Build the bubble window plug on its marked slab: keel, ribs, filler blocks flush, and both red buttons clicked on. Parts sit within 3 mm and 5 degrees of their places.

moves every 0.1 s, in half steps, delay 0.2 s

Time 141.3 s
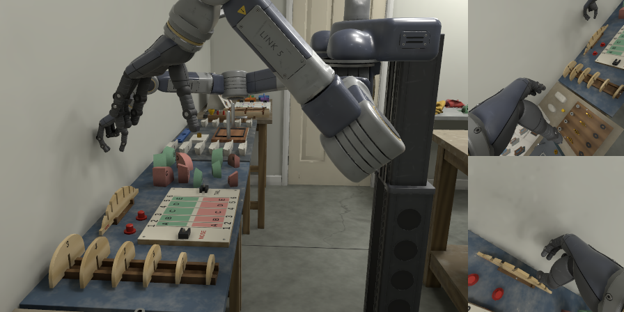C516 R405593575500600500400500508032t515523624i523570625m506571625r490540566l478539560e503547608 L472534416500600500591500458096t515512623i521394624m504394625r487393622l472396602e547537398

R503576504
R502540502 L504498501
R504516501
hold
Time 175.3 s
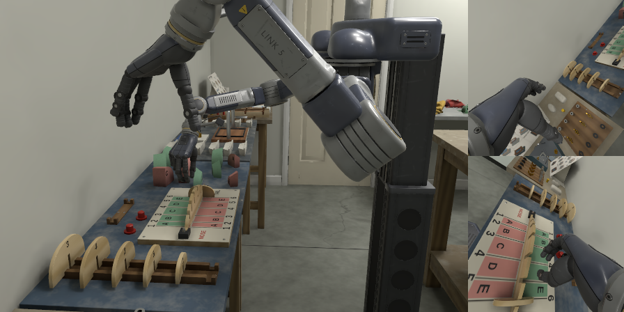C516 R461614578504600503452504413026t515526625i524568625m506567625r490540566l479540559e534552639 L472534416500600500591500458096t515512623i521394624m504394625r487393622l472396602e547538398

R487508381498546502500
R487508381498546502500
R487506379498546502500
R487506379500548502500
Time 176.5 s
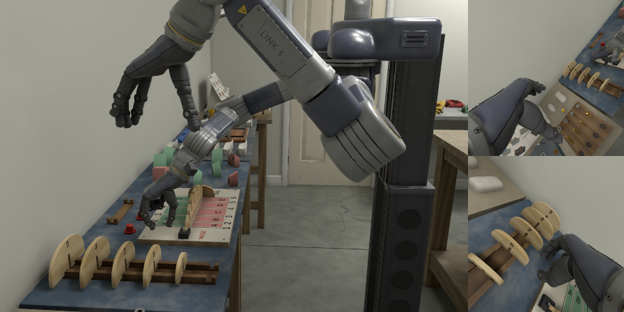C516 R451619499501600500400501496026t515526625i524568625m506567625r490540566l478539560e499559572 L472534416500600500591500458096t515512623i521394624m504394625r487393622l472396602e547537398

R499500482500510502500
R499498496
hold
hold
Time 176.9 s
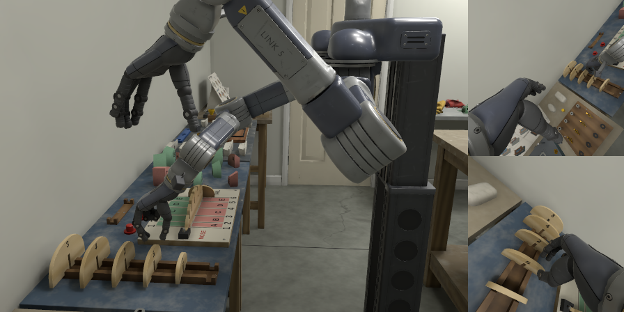C516 R450619489500600500400500509026t515526625i524568625m506567625r490540566l478539560e500558563 L472534416500600500591500458096t515512623i521394624m504394625r487393622l472396602e547537398

hold
R502508500
R502518500
R500534502
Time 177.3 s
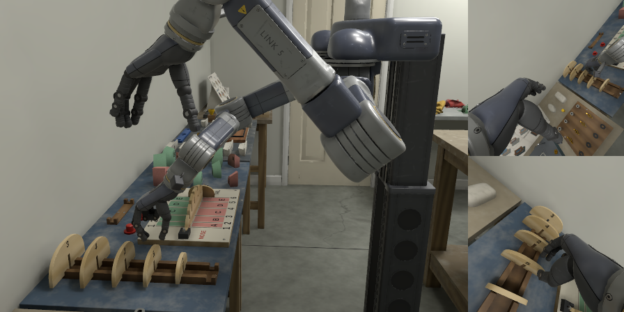C516 R450619489500600500400500509026t515526625i524568625m506567625r490540566l478539560e501558562 L472534416500600500591500458096t515512623i521394624m504394625r487393622l472396602e547537398

R500542502
R500536500
R500524500
R502510502
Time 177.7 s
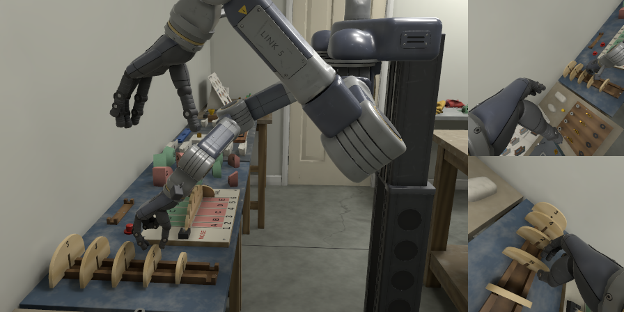C516 R449628489500600500400500508026t515526625i524568625m506567625r490540566l478539560e503561560 L472534416500600500591500458096t515512623i521394624m504394625r487393622l472396602e547537398

hold
hold
hold
hold
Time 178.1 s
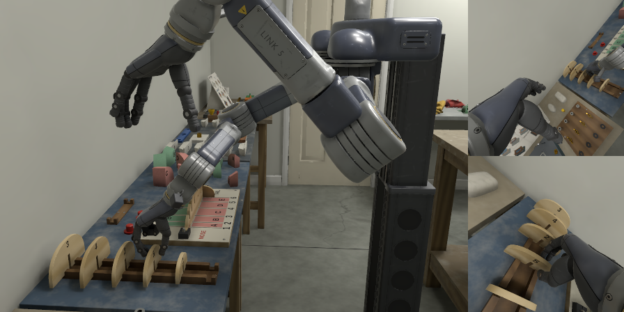C516 R449629489500600500400500508026t515526625i524568625m506567625r490540566l478539560e503562560 L472534416500600500591500458096t515512623i521394624m504394625r487393622l472396602e547537398

hold
hold
hold
Rt500506500i500495500m500495500
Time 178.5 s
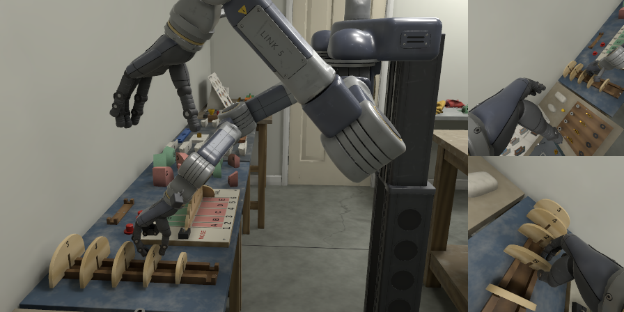C516 R449629489500600500400500508026t515526625i524568625m506567625r490540566l478539560e503562560 L472534416500600500591500458096t515512623i521394624m504394625r487393622l472396602e547537398

hold
Rt500506500i500495500m500495500
R502498502t500505500i500495500m500495500
Rt500505500i500495500m500495500
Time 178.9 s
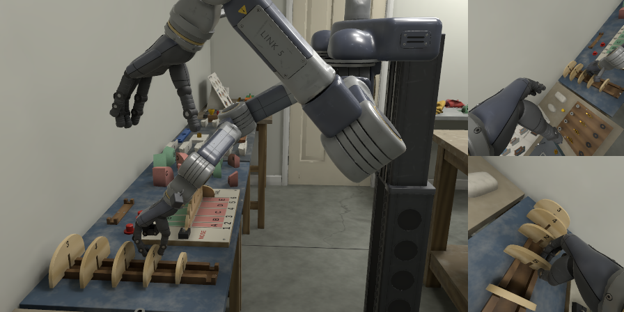C516 R449629489500600500400500508017t515531625i524563625m506563625r490540566l478539560e503562560 L472534416500600500591500458096t515512623i521394624m504394625r487393622l472396602e547537398

Rt500505500i500495500m500494500
Rt500505500i500494500m500494500
Rt500501500i500494500m500499500
R502498502t501504499i499498499m500498499
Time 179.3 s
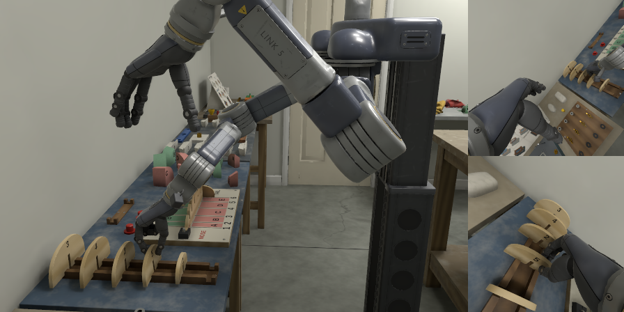C516 R449629489500600500400500508007t515536625i524558626m506558626r490540566l478539560e503562560 L472534416500600500591500458096t515512623i521394624m504394625r487393622l472396602e547537398

Rt501509497i499498499m500497498r500500499l501500499
Rt502514495i499497498m499494497r500500497l501500497
Rt502514495i499495498
R502494502t501513496r500500497l501500497
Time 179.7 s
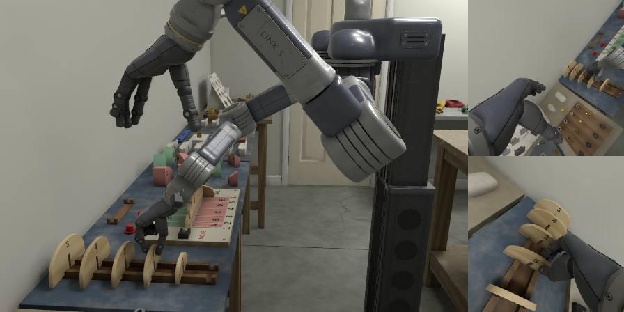C516 R449629489500600500400500509005t515536625i524557626m507557626r490540566l479539559e503562560 L472534416500600500591500458096t515512623i521394624m504394625r487393622l472396602e547537398

R502484502t501512496i498494498r500500497l501501497
R503468504m500494497r500500497e491484507
R503452508500498500500e486478514
R504438526500490500500r500500497l500500498e483478543
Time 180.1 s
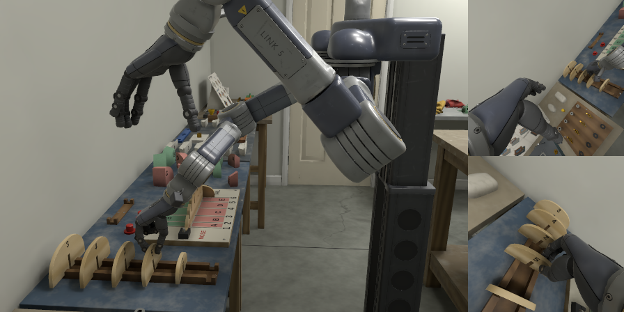C516 R449627489500600500400500508004t515537624i524557626m506557626r490540562l479539555e502560561 L472534416500600500591500458096t515512623i521394624m504394625r487393622l472396602e547537398

R508428553500478498500e481482584
R513432583500464498500e487484622
R517444607500454500500r500501498l500501498e503488647
R519460621500448500500e525494656
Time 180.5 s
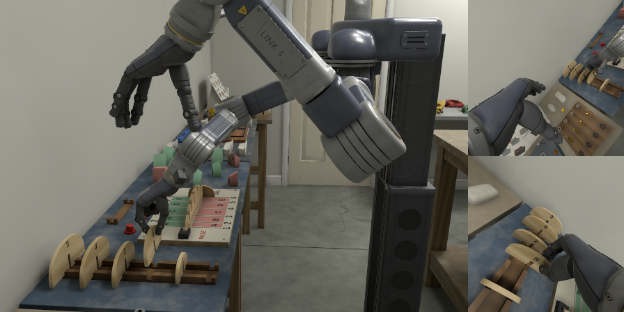C516 R450614496500600500400500497004t515537624i523557626m506556625r490540559l479540553e498556578 L472534416500600500591500458096t515512623i521394624m504394625r487393622l472396602e547538398

R520476624500446500500e544494653
R519484622500446500500t501512496r499501499l500501499e557488641
R519488622500446498500e567482627
R519488622500446498500e572478612
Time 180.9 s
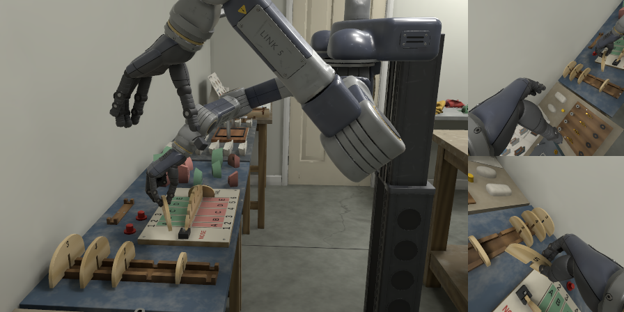C516 R454606522500600500409500459004t515537624i523557626m506556625r491541557l479541551e507554611 L472534416500600500591500458096t515512623i521394624m504394625r487393622l472396602e547538398

R517488623500446500500r500502499e576480593
R517488623500446500500e575486575
R518488625498446498500e570496556
R515492623498446498500
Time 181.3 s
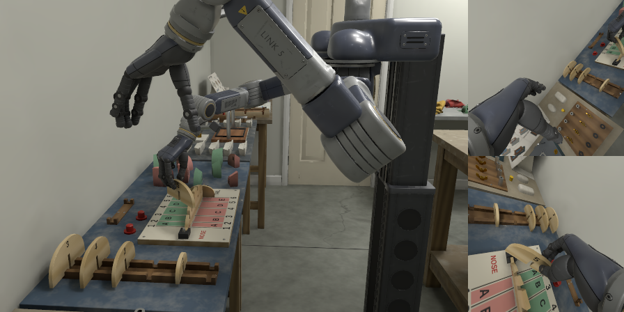C516 R458604552500600501436500423004t515537624i523557626m506556625r490543556l478542551e524550633 L472534416500600500591500458096t515512623i521394624m504394625r487393622l472396602e547538398

R515502623500446500500
R516516617500448500500
R517530609500452498500e513510504
R513532585500462498500e500502500
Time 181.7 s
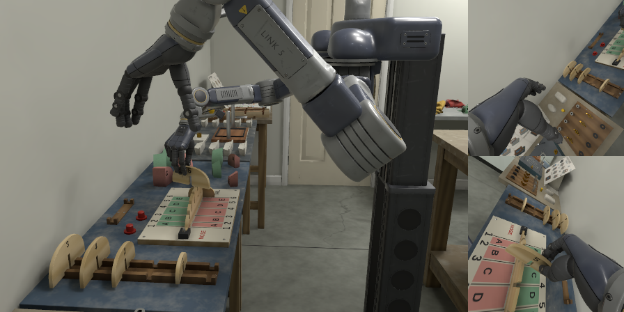C516 R461603575499600500467500406004t515537624i523557626m506556625r490543556l478541551e535554639 L472534416500600500591500458096t515512623i521394624m504394625r487393622l472396602e547538398

R508524553500476498500
R506514525500488500500
R504508510502494500500t500512496m500495498
hold
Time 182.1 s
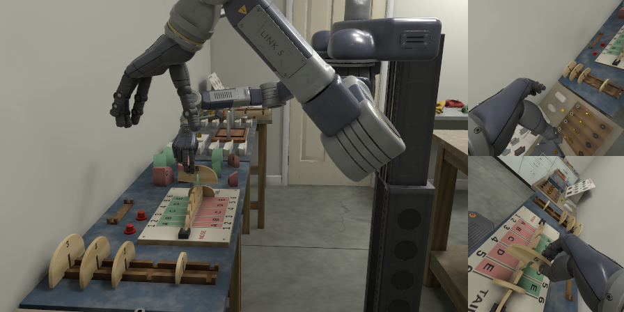C516 R463609591500600499490499400004t515537624i523557626m506556625r490543556l478541551e536555639 L472534416500600500591500458096t515512623i521394624m504394625r487393622l472396602e547538398

hold
hold
hold
hold
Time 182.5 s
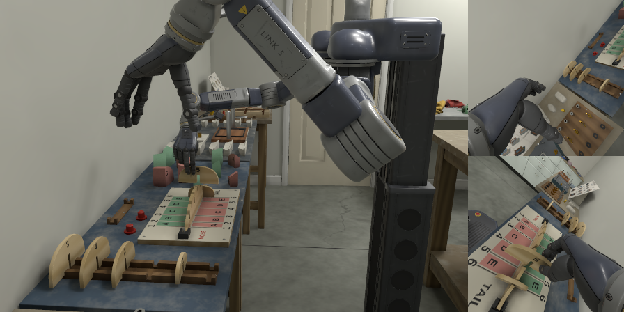C516 R463610592500600500492500400004t514537624i523557626m507557626r490543556l478541551e535554639 L472534416500600500591500458096t515512623i521394624m504394625r487393622l472396602e547538398

R502500502498500500500
R503502504496500499500
R503504506493500497500
R503504506491498497500
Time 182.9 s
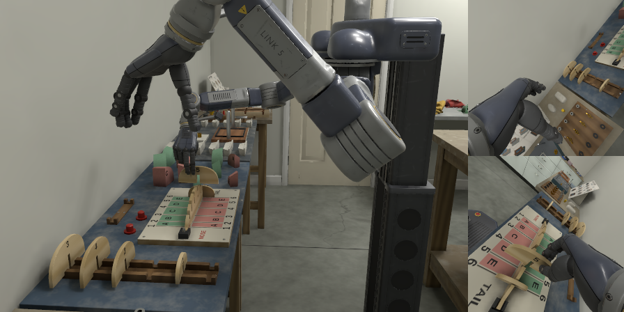C516 R464610592501600499492499400004t514537624i523557626m507557626r490543556l478541551e535555639 L472534416500600500591500458096t515512623i521394624m504394625r487393622l472396602e547538398

R503506504491498497500
R503508504493498497500
R502516502
R502526500500500500500
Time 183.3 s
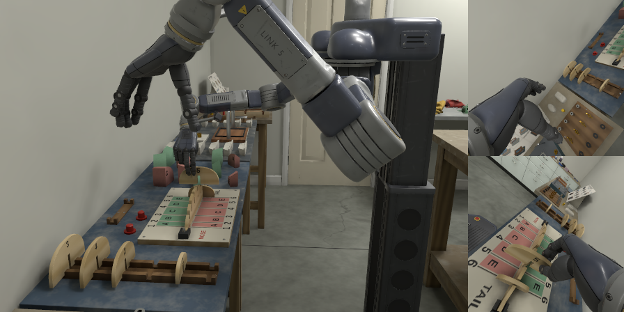C516 R464612592503600493493493400004t514537624i523557626m507557626r490543556l478541551e535557637 L472534416500600500591500458096t515512623i521394624m504394625r487393622l472396602e547538398

R502536500
R502540502
R502540500e494512491
R502536500
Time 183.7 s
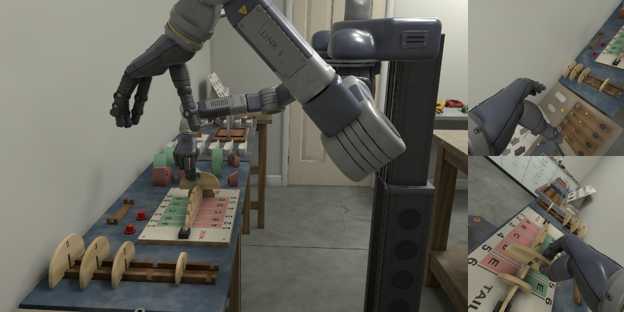C516 R464618592503600493493493400004t514537624i523557626m507557626r490543556l478541551e535561635 L472534416500600500591500458096t515512623i521394624m504394625r487393622l472396602e547538398

R502528502
R502522502
R502514500
R502508500
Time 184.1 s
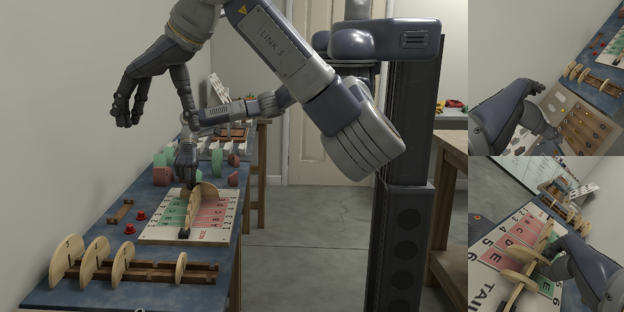C516 R464626593503600493493493400004t514537624i523557626m507557626r490543556l478541551e534563634 L472534416500600500591500458096t515512623i521394624m504394625r487393622l472396602e547538398

hold
hold
hold
Li501500500r500508501l500501501
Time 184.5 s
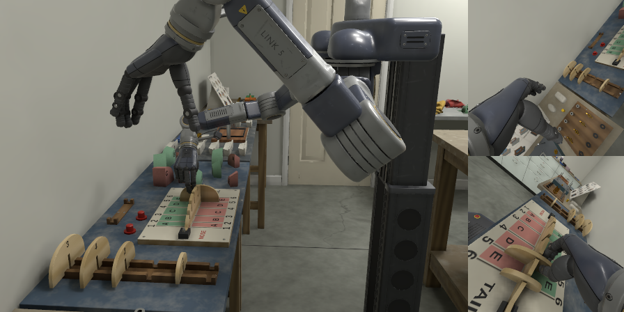C516 R464627592503600493493493400004t514537624i523557626m507557626r490543556l478541551e534563634 L472534416500600500591500458096t515512623i521394624m504394625r487393622l472396602e547538398

Li502500500m501500500r500538496l502520507
Li502500500m502500500r502563471l505552498
Lr502553450l507562471
Lr502526452l505541452
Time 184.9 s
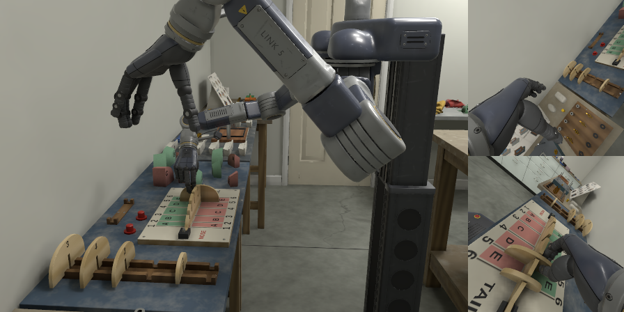C516 R464627592503600493493493400004t514537624i523557626m507557626r490543556l478541551e534563634 L472534416500600500591500458096t515512623i522395624m505394625r487419621l473408608e547538398

Lr501505473l502514462
Ll500500483
hold
Rt500506498i500497499m500497499 L503504506t500492501i501511501m500508500r500499498l501499497
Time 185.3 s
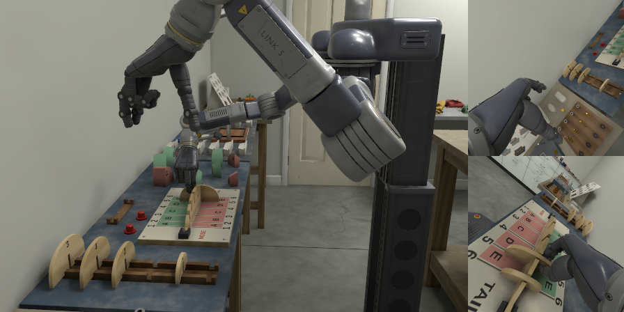C516 R464627592503600493493493400004t514537624i523557626m507557626r490543556l478541551e534563634 L472534416500600500591500458096t515512623i523394624m506394625r490460568l478462563e547538398

Rt499500500i500499500m500499500 L502516514500498500500t500488501i501515501m500512500
Rt500499500i500502500m500502500 L500534528500494500500t500488501i500513500m500512500
Rt500498500i499503500m500503500 L497556545500492500500t500488500i500511500m500512500
Rt500497500i500504500m500504500 L497574557500492500500t500487500i500512500m500512500
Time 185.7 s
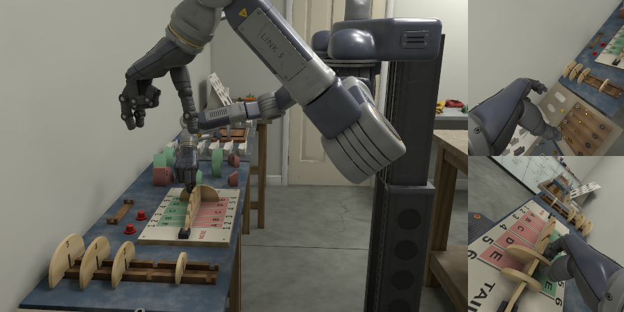C516 R464627592503600493493493400006t514536625i523557626m507557626r490543556l478541551e534563634 L472536418500600500591500459083t515503624i524407625m506403625r490460566l479461560e548541398

Rt500492500i500507500m500507500r500499502l500499501 L496584565500490500500t500487500i500512500m500512500e508560515
R502494500t501491500i500508500m500508500r500497503l500498505 L496586567500488500500t500488500i500512500m500512500e511556517
R502488500i500506500r500498506l500499504 L496588567500488500500t500489500i500512500m500512500e507556519
R505472503r500499504l500499503 L496588567500488500500t500490500i500507500m501512500e504558524
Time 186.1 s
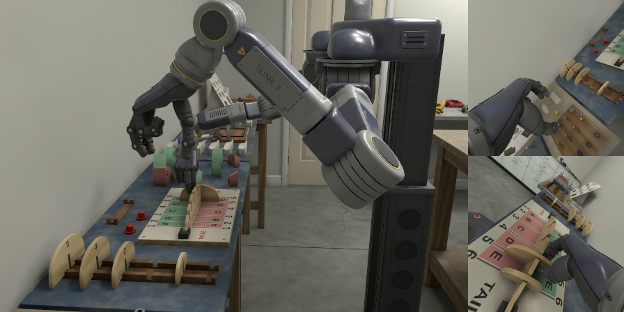C516 R464627592503600493493493400017t514531625i523563626m507563626r490542557l478541551e534563634 L470553431500600500594500466053t515488624i524421625m506418625r490459566l479461559e550553402

R505454507500504500500l501499504 L497588569500490500500t500491500i500505500m501505500e500556526
R511436520504514499500r500500502l501499504 L497586569500490500500t500497500i500503500m500505500
R523424543508528501500r500500502l501500504e553466542 L496586567500488500500t500497500
R537424565512544498500r500500502e579460550 L496586567498488502500t500496499i500503499m500504499
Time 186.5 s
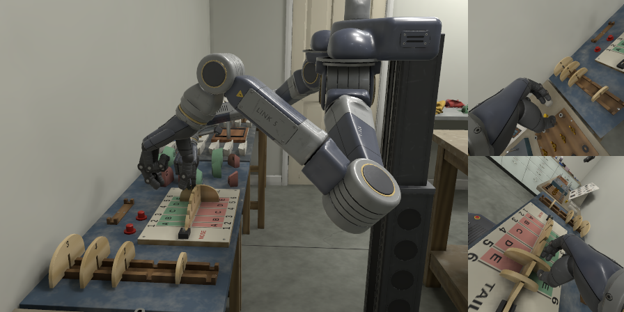C516 R464620593503600493491494401027t515526625i523568626m507568626r490540562l478539557e537560637 L469573446501600500597499474031t515476624i524431625m507430625r490459566l479461559e550566407

R548434584514558496500r500500502e592460546 L496588567498490502500t501484496i499508498m500508497r500500498l500500498
R549444593515564494500r500500502e597460537 L496594567500490500500t500499500i500499500m500501500r500500501l500500501
R548452596515566494500r500500502e587458527 L496606565500488500500i500497501m500498501r500500501l500500501
R547456594515566490500e580454520 L495614559500488500500l500500501
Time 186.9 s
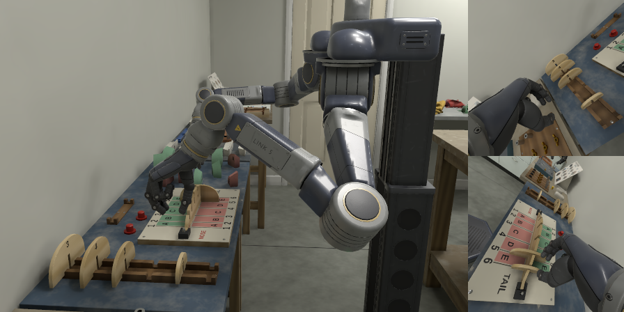C516 R472605609504600502456503410027t515526625i523568626m507568626r490540564l479539560e557551647 L468593461500600500598500483015t515467623i523437624m506436624r490459565l479461558e550578416

R548456596514566488500e569448513 L494614554500490500500
R547456594512562486500e560446509 L496594541498492500500
R544458588510560486500 L500558524498496502500
R538466573508550489500 L501528508
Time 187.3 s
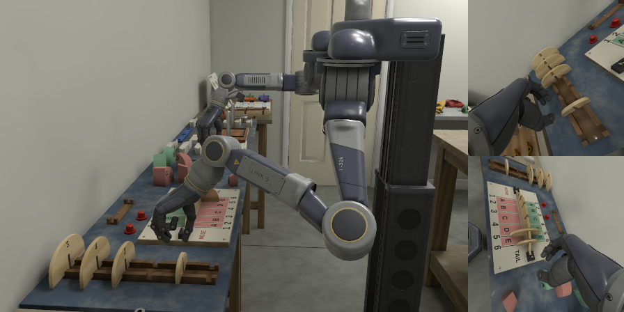C516 R483595631514599509419517444027t515526625i523568626m507568626r490540566l479539560e573540650 L466617474502600500600499491025t515473624i524433625m506433625r490460566l479461560e553588427

R526476549505534491500 L502510500
R514486526503518493500 L502504498
R506494509502508498500
hold
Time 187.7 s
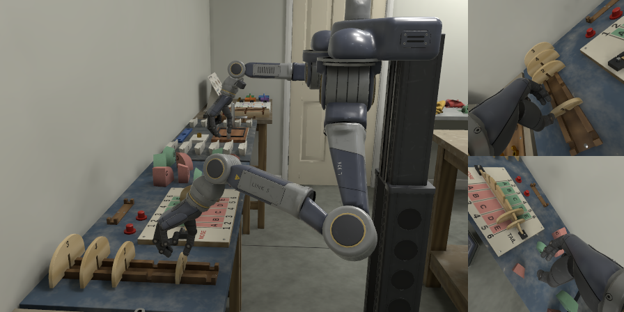C516 R490588645524597506407525473027t515526625i523568626m507568626r490540566l479539560e578534651 L466623476500600499600500492025t515473624i524433625m506433625r490460566l479461560e554590429

L502498500
hold
hold
hold
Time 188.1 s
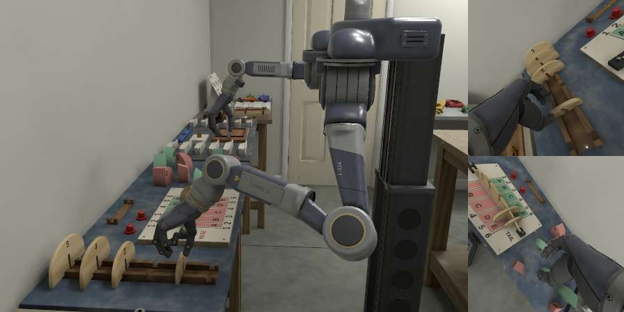C516 R490588646525597506407526475027t515526625i523568626m507568626r490540566l479539560e579534651 L466623476500600499600499492025t515473624i524433625m506433625r490460566l479461560e554590429

R501500496 L501500496
hold
R501498496
L504498497
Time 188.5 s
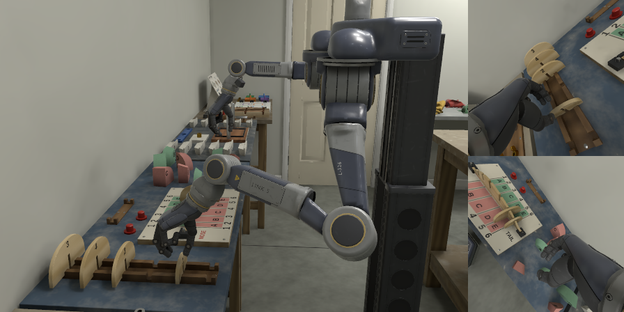C516 R490588645525597506407526475027t515526625i523568626m507568626r490540566l479539560e578534651 L466623476500600499600499492025t515473624i524433625m506433625r490460566l479461560e554590429

hold
L502500498
L502510498
L502520498
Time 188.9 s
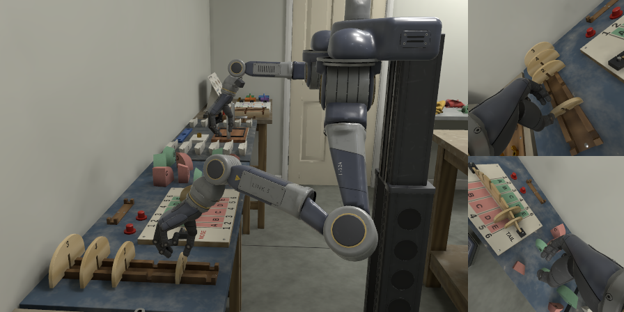C516 R490588645525597506407526475027t515526625i523568626m507568626r490540566l479539560e578534651 L466623476500600499600499492025t515473624i524433625m506433625r490460566l479461560e555590429

L502534498
L502546498
L501540496
L502526498
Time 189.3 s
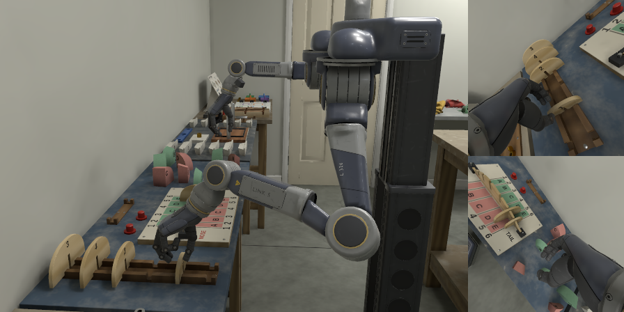C516 R490588645525597506407526475027t515526625i523568626m507568626r490540566l479539560e578534651 L466630476501600499600499492025t515473624i524433625m506433625r490460566l479461560e557591430

L502512498
L502502498
hold
hold
